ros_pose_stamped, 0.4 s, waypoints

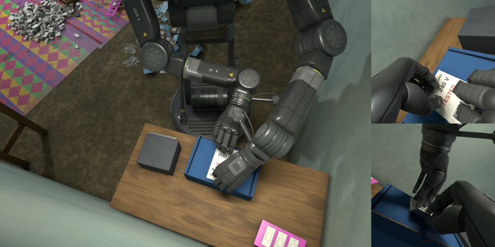R 513 87 108, 64 -24 -73, 67 -29 68, 0, tips 16 40 124, 22 51 126, 5 53 125, -13 51 121, -28 49 109. L 582 73 99, -8 -10 -99, -60 80 -3, 14, tips 16 -32 125, 21 -61 125, 4 -60 125, -13 -62 122, -28 -64 109. Base. Camera 763 60 865, -41 -13 -90, -4 99 -13
right_pose: {position: {x: 0.5134, y: 0.0875, z: 0.1075}, orientation: {x: 0.773, y: 0.518, z: 0.213, w: 0.299}}
right_gripper: {position: 0.0000}
right_thumb: {thumb_x: 0.0156, thumb_y: 0.0404, thumb_z: 0.1245}
right_index: {index_x: 0.0220, index_y: 0.0515, index_z: 0.1257}
right_middle: {middle_x: 0.0045, middle_y: 0.0530, middle_z: 0.1249}
right_ring: {ring_x: -0.0125, ring_y: 0.0507, ring_z: 0.1212}
right_little: {little_x: -0.0276, little_y: 0.0488, little_z: 0.1093}
left_pose: {position: {x: 0.5819, y: 0.0726, z: 0.0987}, orientation: {x: 0.314, y: -0.947, z: 0.036, w: 0.054}}
left_gripper: {position: 0.0138}
left_thumb: {thumb_x: 0.0157, thumb_y: -0.0318, thumb_z: 0.1245}
left_index: {index_x: 0.0210, index_y: -0.0607, index_z: 0.1251}
left_middle: {middle_x: 0.0043, middle_y: -0.0604, middle_z: 0.1246}
left_ring: {ring_x: -0.0128, ring_y: -0.0617, ring_z: 0.1218}
left_little: {little_x: -0.0279, little_y: -0.0638, little_z: 0.1094}
base: {forward: 0.0000, left: 0.0000, turn_left: 0.000}

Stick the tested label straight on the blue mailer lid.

right_pose: {position: {x: 0.5138, y: 0.0876, z: 0.1081}, orientation: {x: 0.772, y: 0.517, z: 0.215, w: 0.300}}
right_gripper: {position: 0.0033}
right_thumb: {thumb_x: 0.0156, thumb_y: 0.0366, thumb_z: 0.1247}
right_index: {index_x: 0.0221, index_y: 0.0540, index_z: 0.1257}
right_middle: {middle_x: 0.0045, middle_y: 0.0570, middle_z: 0.1250}
right_ring: {ring_x: -0.0126, ring_y: 0.0547, ring_z: 0.1213}
right_little: {little_x: -0.0275, little_y: 0.0528, little_z: 0.1092}
left_pose: {position: {x: 0.5806, y: 0.0732, z: 0.0921}, orientation: {x: 0.315, y: -0.947, z: 0.035, w: 0.055}}
left_gripper: {position: 0.0119}
left_thumb: {thumb_x: 0.0137, thumb_y: -0.0339, thumb_z: 0.1236}
left_middle: {middle_x: 0.0041, middle_y: -0.0609, middle_z: 0.1257}
left_little: {little_x: -0.0270, little_y: -0.0642, little_z: 0.1094}
base: {forward: -0.0005, left: -0.0005, turn_left: 0.000}
